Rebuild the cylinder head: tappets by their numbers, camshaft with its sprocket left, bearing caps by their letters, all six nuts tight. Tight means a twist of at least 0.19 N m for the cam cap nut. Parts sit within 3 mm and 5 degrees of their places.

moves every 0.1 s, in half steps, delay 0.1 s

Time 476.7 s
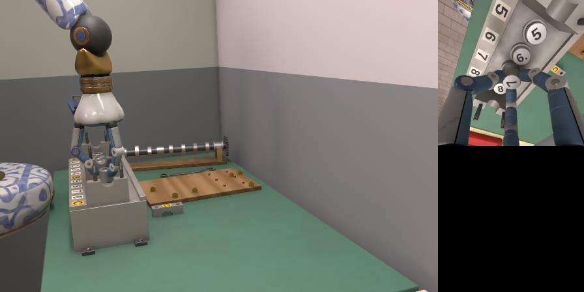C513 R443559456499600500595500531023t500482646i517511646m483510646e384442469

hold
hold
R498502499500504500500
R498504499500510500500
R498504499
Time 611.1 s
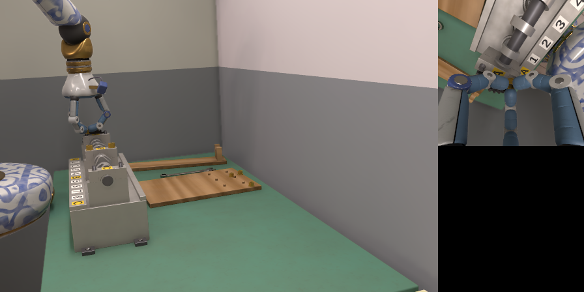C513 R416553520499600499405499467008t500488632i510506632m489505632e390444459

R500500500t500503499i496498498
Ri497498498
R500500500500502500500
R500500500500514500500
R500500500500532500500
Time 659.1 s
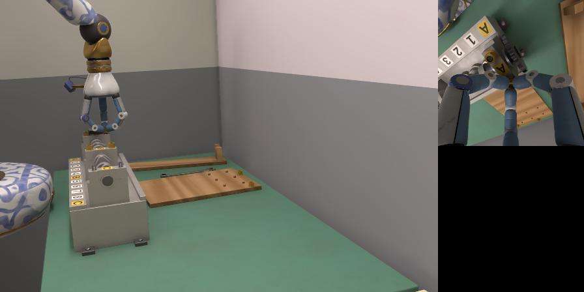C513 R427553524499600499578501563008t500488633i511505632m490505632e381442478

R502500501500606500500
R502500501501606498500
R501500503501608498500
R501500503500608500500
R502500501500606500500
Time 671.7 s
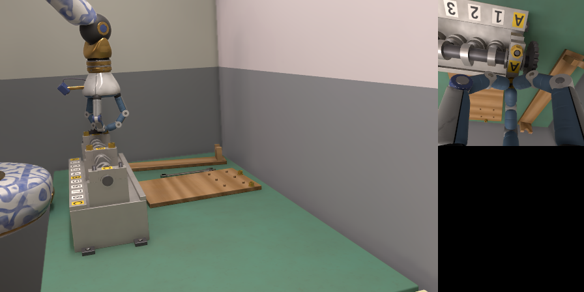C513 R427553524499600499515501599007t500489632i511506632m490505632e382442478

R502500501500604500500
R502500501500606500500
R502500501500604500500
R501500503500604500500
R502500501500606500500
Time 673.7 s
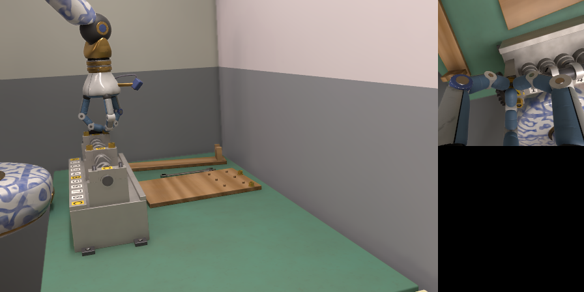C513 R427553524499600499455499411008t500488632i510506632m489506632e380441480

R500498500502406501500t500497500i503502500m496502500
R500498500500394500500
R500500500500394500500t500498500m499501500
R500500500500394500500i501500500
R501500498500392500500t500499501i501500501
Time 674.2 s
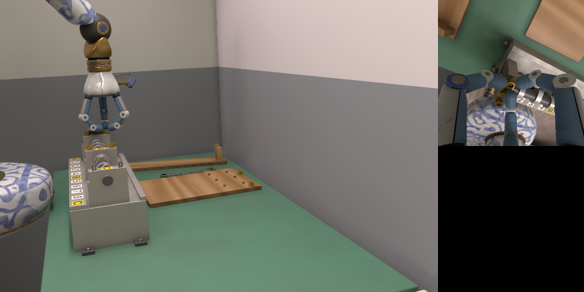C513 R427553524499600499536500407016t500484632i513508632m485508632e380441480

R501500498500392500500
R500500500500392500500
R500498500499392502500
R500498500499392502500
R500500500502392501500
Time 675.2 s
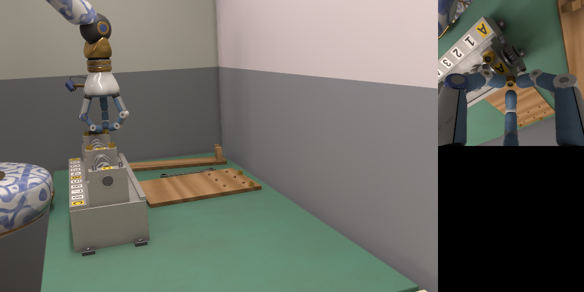C513 R427553524499600500566501575018t500483633i514508633m485508632e381441479

R500500500500394500500e507502492
R500500500500394500500
R500500500500392500500
R500500500500396500500t500503500i497498500m502499501
R500500500500424500500t500505500i495497500m504498501
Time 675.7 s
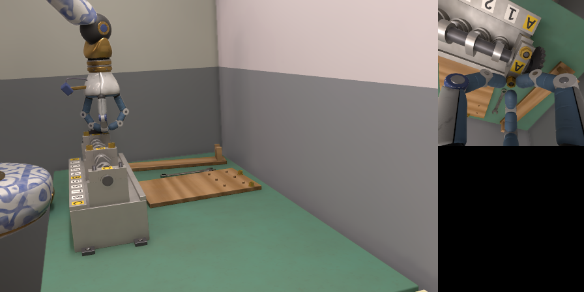C513 R427553524499600499470500596018t500483633i514508633m485508632e382442478

R500500500500452500500t500505500
R500500500500478500500t500505500i495497500m505497500
R500500500500494500500t500500499i500500499m505497499
Rt500499499m505497499
R500502500t500503498i496497497m502499498
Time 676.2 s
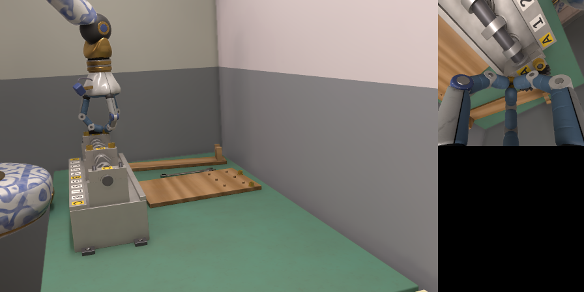C513 R427553524499600499434500575008t500488633i511507634m490506633e382442477

Rt500505497i493496496m504498496
Rt500505498
R500502500500508500500
R500502500500524500500i494495496
R500502500500550500500m505497496
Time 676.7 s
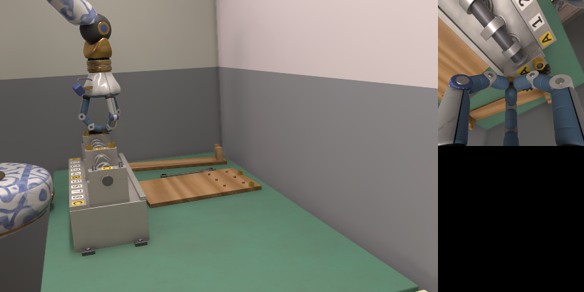C513 R427553524499600499438500579007t500489632i511507633m491506633e382442477

R500502500500582500500m504497497
R500502500500604500500
R500502500500610500500
R500502500500610500500
R500502500500612500500
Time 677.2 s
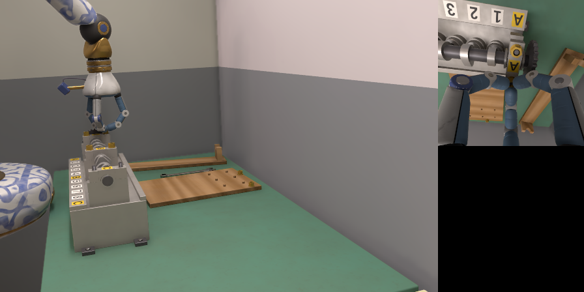C513 R427553524499600499517501598007t500489632i511506633m491506632e382442478

R499502502500612500500
R501502503500610500500
R501502503500610500500
R501502503500612500500
R501502503500612500500i494498497
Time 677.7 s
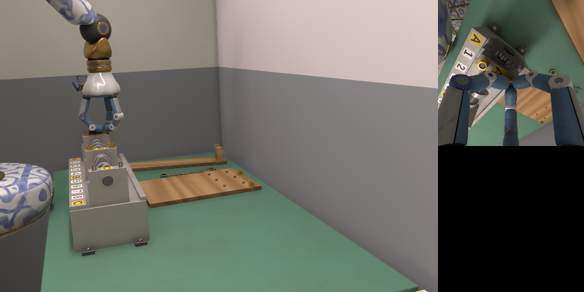C513 R427553524499600499594501535007t500488633i510505633m491505632e381442479

R501502503500612500500
R502502501500610500500i493497496m506497496
R502502501500610500500t500505497m507496495
R502502501498612499500
R502502501498612499500
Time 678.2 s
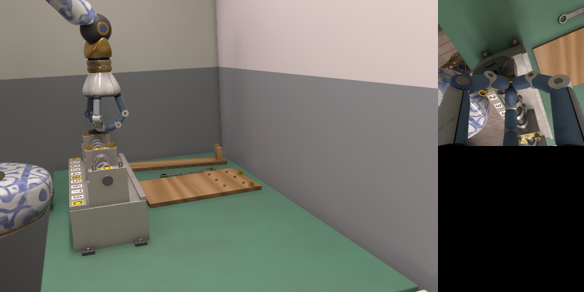C513 R427553524499600500578501437007t500489633i510506633m490505633e380442479

R502502501501610498500
R502502501501612498500
R502502501500612500500
R502502501500612500500
R502502501500588500500t500503499i497498498m504498498
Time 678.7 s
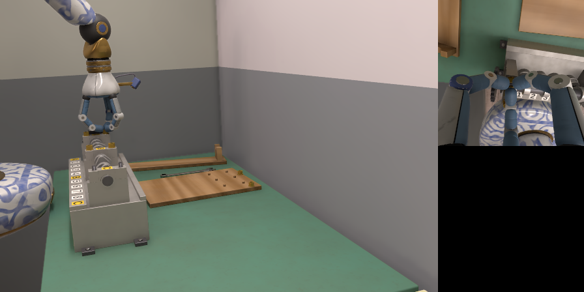C513 R427553524499600500484500401007t500489632i510506633m490505633e380442480

R502502501500550500500t500499500i500499500m500499500
R502500501500514500500i501500500m499500500
R502500501500484500500t500498500i502501500m498501500
R502500501500452500500t500497500i503502500m498501500
R500498500500418500500t500496500i503502500m497502500
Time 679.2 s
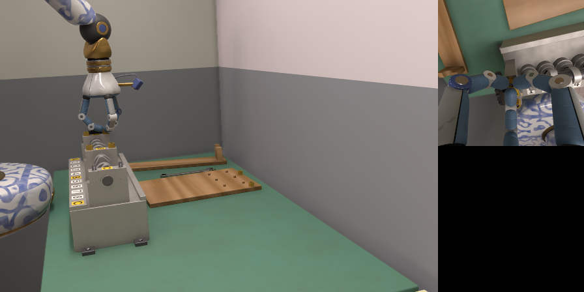C513 R427553524499600500464500407010t500487632i511506633m489506633e379442480

R500498500500400500500i503502500m496502500
R500500500500394500500t500498500m497502500
R500500500500392500500
R500500500500390500500
R500500500500392500500
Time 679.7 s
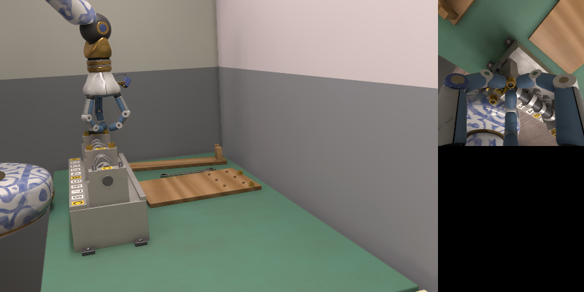C513 R427553524499600499556500417018t500484632i514508633m485508633e380442480

R500500500500392500500
R500500500500392500500m501500500
R500498500500392500500
R500500500499392502500
R500500500499390502500
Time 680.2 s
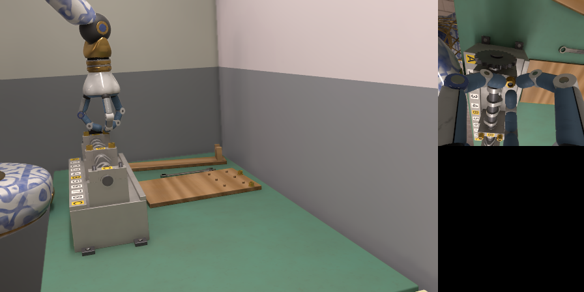C513 R427552524500600499600500506018t500483632i514508633m485509633e380442479

R500500500500392500500
R501500498502392501500
R500500500500392500500
R500500500500392500500
R500498500500392500500
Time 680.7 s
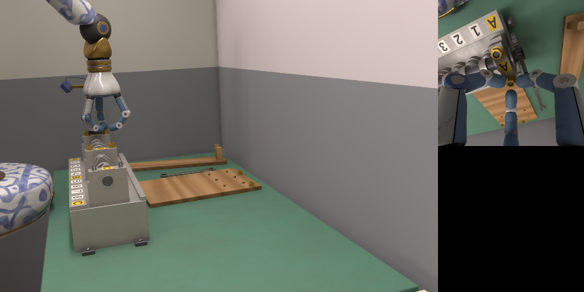C513 R427553524500600499546501589017t500483632i514508633m486509633e381442479

R500498500500392500500
R500500500500392500500e509500493
R500502500500392500500
R503502499500408500500t500505500i495497500m504497500
R500500500500436500500
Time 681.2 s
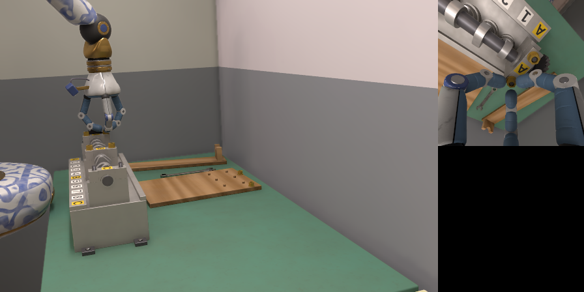C513 R427553524499600499449500586017t500484632i514508633m486508633e382442477

R500500500500466500500t500505500m504497500
R500500500500488500500t500504500i500500499m505497500
Rt500499500m505498500
R500500500500500500500t500500499i498498498m501499499
Rt500502498i494496497m503498496
Rt500504498m504498496
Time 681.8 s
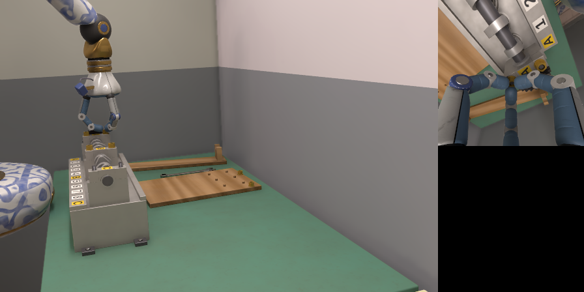C513 R427553524499600499431500572008t500488633i512507633m491505634e382442477

R500502500500508500500i494496497
R500502500500522500500t500504498i494496496m506497496
R500502500500546500500i493496495
R500502500500578500500t500504497i492496495m507496495
R500502500500598500500
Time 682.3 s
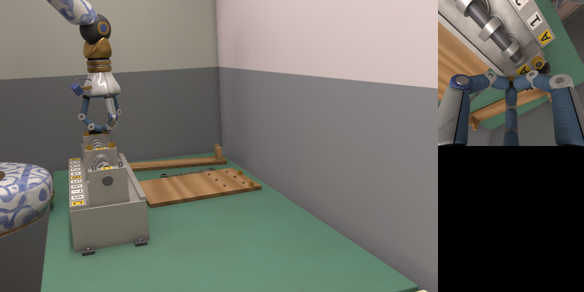C513 R427553524499600499445500583007t500489632i511506632m491506632e382442477

R500502500500604500500t500505497
R500502500500604500500i491496495m507495495
R500502500500604500500t500506496i490496494m508495494
R500502500500598500500
R502502501500584500500t500507495i489495492m509494493
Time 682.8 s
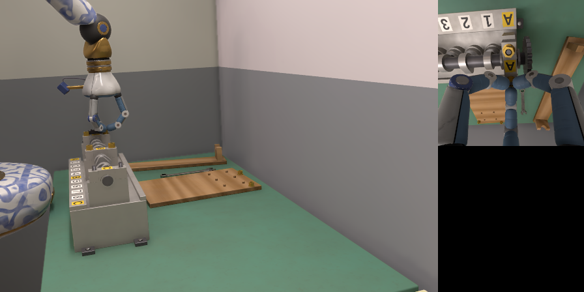C513 R427553524499600499536501593007t500489632i511506632m491505632e381442478

R501502503500572500500
R501502503500568500500t500508495i487495491m510493492
R501502503500566500500
R501500503500566500500t500509494i486494490m511493491
R501500503500564500500t500510493i485494489m512492490
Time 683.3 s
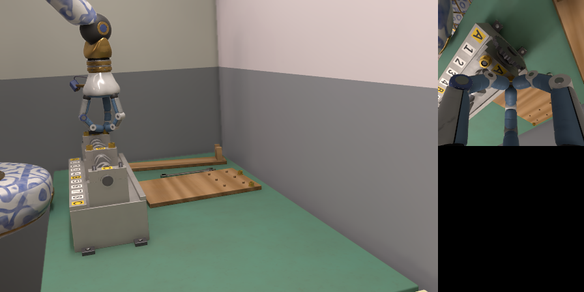C513 R427553524499600499588501548007t500488632i510505632m491505632e381442479

R501502503500564500500
R501502503501566498500t500511493i484493488m513491489
R501502503501566498500
R501502503500566500500t500512492i483493487m515491488
R501502503500566500500t500512491i482492486m515490487
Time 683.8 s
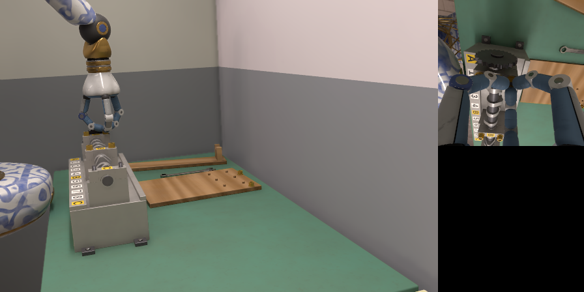C513 R427553524500600499599500490007t500489632i510505632m491505633e380441479

R502502501500564500500t500513491i482492485m516490486
R502502501500564500500
R501502503500566500500
R502502501500566500500
R502502501500564500500
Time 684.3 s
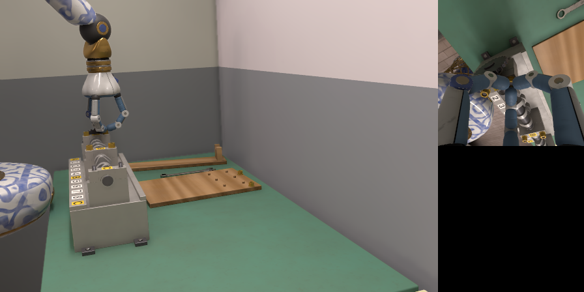C513 R427553524499600499575500434007t500489632i510506633m491505633e380442479

R502502501500566500500
R504502501500566500500
R504502501500566500500
R500500500500500500500
hold
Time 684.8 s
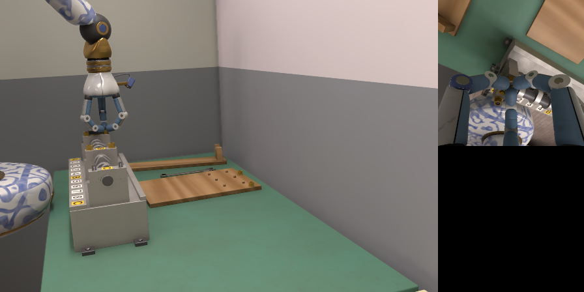C513 R427553524499600500524500403007t500489632i510506633m491506633e380442480

hold
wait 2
Ri483492485m515490487
Rt500506496i491496494m508495495
Rt500499500i499500500m501500500
Ri501501500m499500500
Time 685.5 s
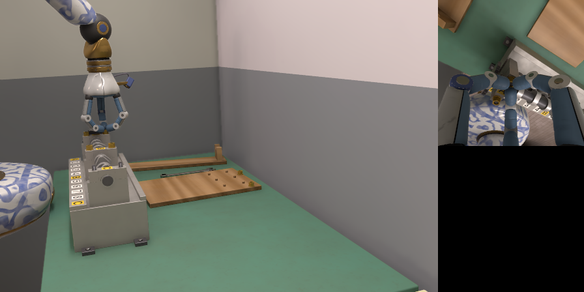C513 R427553524499600500536500407007t500489633i510506633m490505633e380441480

Rt500498500i502501500m498501500
Rt500497500i503502500m497502500
Rt500496500i503502500m496502500
Rt500496500i503502500m496502500
Rm498502500
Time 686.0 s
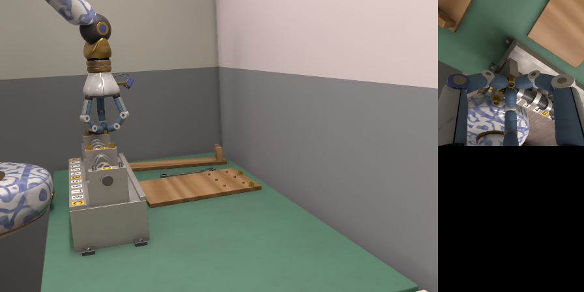C513 R427553524499600500536500407014t500485633i513508633m487507633e380441480

Rt500499500i502500500
hold
hold
R502500501500490500500
R500500500500480500500
R500500500500476500500
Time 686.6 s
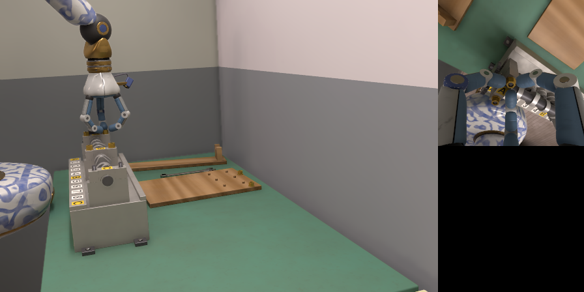C513 R427553524499600500541500409018t500483633i515508633m485508633e380442480

R500500500500478500500
R500502500500488500500
R502504501
hold
hold
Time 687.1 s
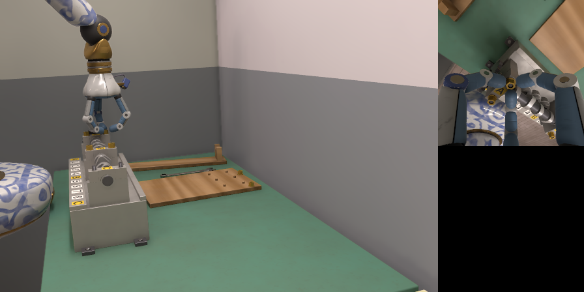C513 R427553524499600499552500414018t500483633i515508633m485509633e381442480

Rt500503500i497499500m503498500
Rt500505500i495498500m505497500
Rt500505500i495497500
Rt500505500i495497500m501499499
R500500500t500499500i495497500m500500499
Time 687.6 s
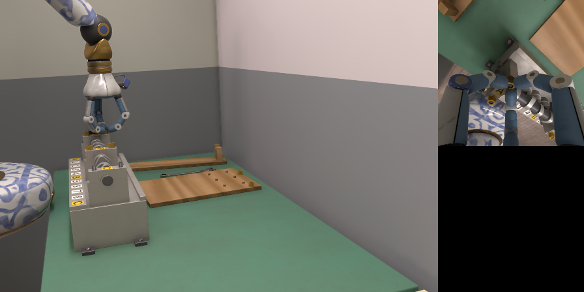C513 R427553524499600499552500414010t500487633i511506633m488507634e381442480

Rt500501499i498499499m503498498
Rt500503497i496497496m507496496
Rt500504497
hold
Rt500503498m505497497
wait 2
R500500500500508500500t500507496i491495493m510494493
R500500500500518500500t500512491i485491486m517490486
R500500500500522500500t500516488i480489481m521488481
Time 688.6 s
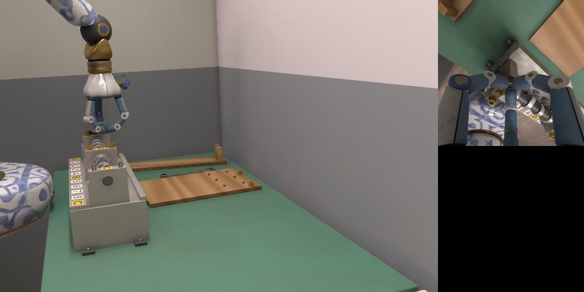C513 R427553524499600499549500413008t500488632i509505633m489506633e381442480

R500500500500524500500t500517486i478487477m522486478
R500500500500524500500t500519484i476487474m524485475
R502500501500522500500i475487473m523484475
R502500501500522500500
R502500501500522500500
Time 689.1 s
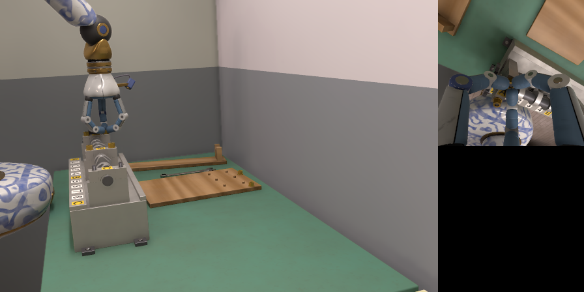C513 R427554524499600500529500404007t500489632i510504632m491507632e380442480

R502500501500522500500
R502500501500522500500
R502500501500518500500
R502500501500512500500
R502500501500510500500i474488473m522482476
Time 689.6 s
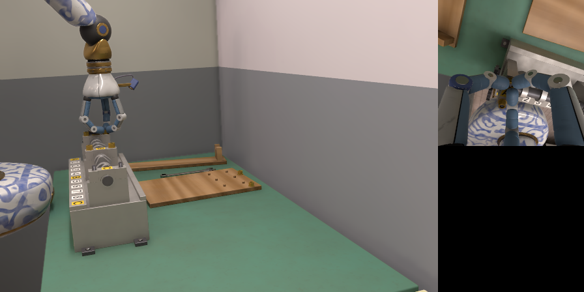C513 R427553524499600500511500401007t500488632i511504633m491507632e380442480

R500500500500498500500
hold
hold
hold
hold
R500500500500508500500i473489473m521482476
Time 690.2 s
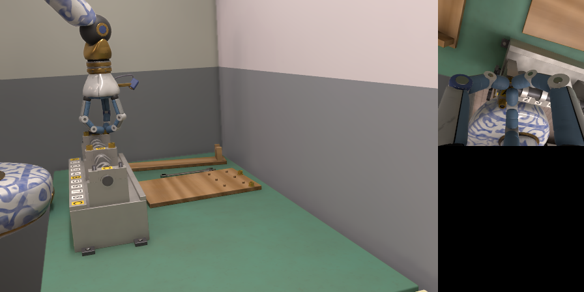C513 R427553524499600500511500401007t500488632i510504633m491507633e380442480

R500500500500514500500
R500500500500512500500
hold
hold
Rt500515488i478490480m517484483
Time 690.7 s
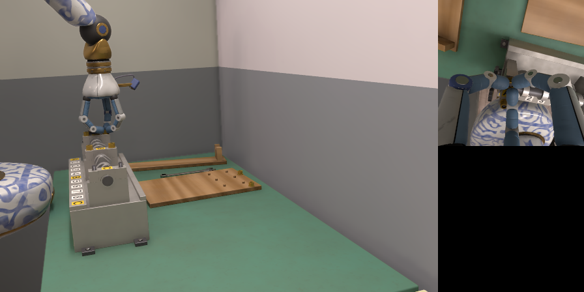C513 R427553524499600500505500400007t500488632i511504633m491507633e380442480

Rt500505496i491497494m506494495
Rt500499500i500500501m500501500
Ri501501500m499501500
Rt500498500i502501500m498501500
Rt500497500i502502500m497501500
Rt500495500i504502500m496502500
Rt500497500i503502500
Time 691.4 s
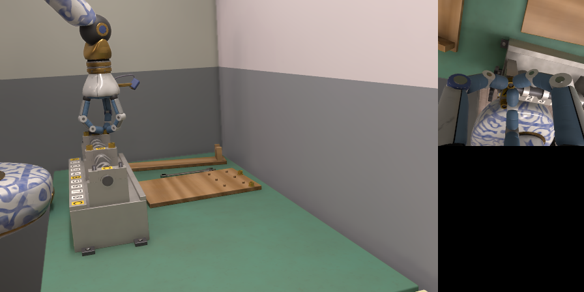C513 R427553524499600500504500400012t500486632i513505633m490509633e380442480

Ri502502500m497500500
Ri500502500
R503498499m499499500
R511490498
R525482496500498500500t500499501i501501500m499500500
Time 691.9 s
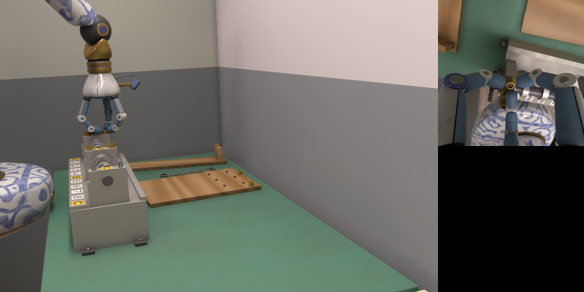C513 R427553523499600500504500400018t500483632i515508633m486509633e380442480

R547484494500494500500
R567492490500486500500t500499500m499500500
R585496488500472500500
R596498488500462500500
R599502485501458498500
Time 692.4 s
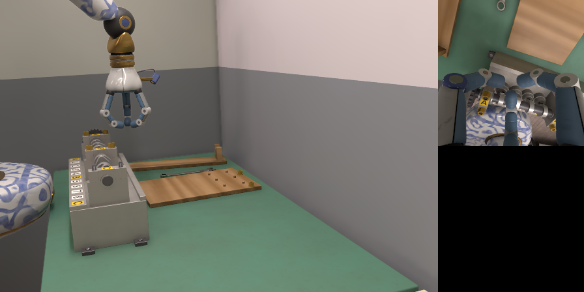C513 R444550521498600500519500402020t500482633i516509633m485509633e387443481

R599508485501456498500
R599516485501456498500
R596526486501456498500
R592534486501456498500
R589542488501456498500
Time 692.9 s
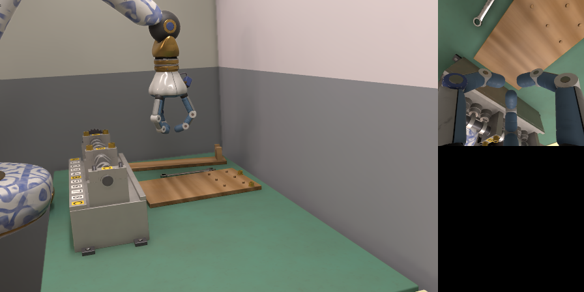C513 R471555516498600500557501418020t500482633i516509633m485509633e407452483

R589546488501456498500
R589546488501456496500
R589544489501456496500
R589544488499454497500
R589546488499454497500
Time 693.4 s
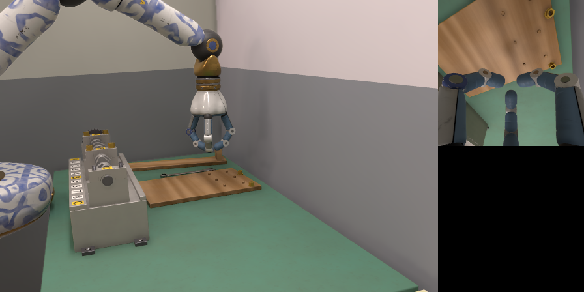C513 R496567512498600500586501449020t500482633i516509633m485509633e427468483

R587548489501458498500
R575550491501466498500
R564550493501476496500
R539544497501486496500
R519536500
